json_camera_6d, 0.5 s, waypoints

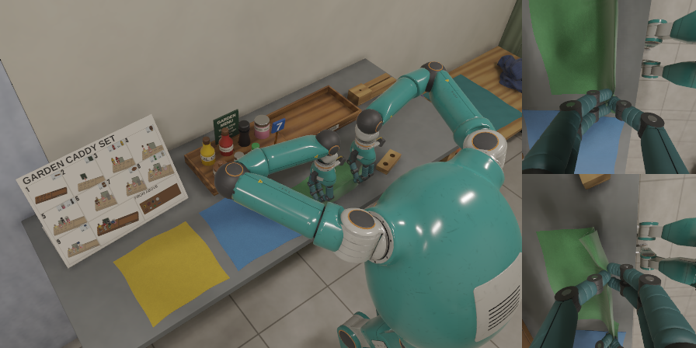R 310 7 1577, 0 67 74, 58 60 -55, 0, tips 0 -6 146, 12 5 147, -12 5 147. L 184 70 1521, 1 66 75, 57 61 -55, 0, tips 0 7 146, 12 -4 148, -12 -3 146. Base. Camera 2074, 0 -67 -74
{"right": {"position": [0.310, 0.007, 1.577], "rotation": [0.817, -0.430, 0.385, 0.577, 0.604, -0.550], "gripper": 0.000, "thumb": [0.000, -0.006, 0.146], "index": [0.012, 0.005, 0.147], "middle": [-0.012, 0.005, 0.147]}, "left": {"position": [0.184, 0.070, 1.521], "rotation": [0.822, -0.429, 0.375, 0.570, 0.612, -0.549], "gripper": 0.000, "thumb": [0.000, 0.007, 0.146], "index": [0.012, -0.004, 0.148], "middle": [-0.012, -0.003, 0.146]}, "base": [0.000, 0.000, 0.000]}

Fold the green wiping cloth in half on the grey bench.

{"right": {"position": [0.307, 0.010, 1.589], "rotation": [0.816, -0.430, 0.386, 0.577, 0.603, -0.550], "gripper": 0.000, "thumb": [0.000, 0.026, 0.124], "index": [0.012, -0.020, 0.132], "middle": [-0.012, -0.019, 0.133]}, "left": {"position": [0.180, 0.073, 1.532], "rotation": [0.821, -0.430, 0.375, 0.571, 0.610, -0.550], "gripper": 0.000, "thumb": [0.000, -0.025, 0.125], "index": [0.012, 0.023, 0.132], "middle": [-0.012, 0.019, 0.133]}, "base": [0.000, 0.000, 0.000]}
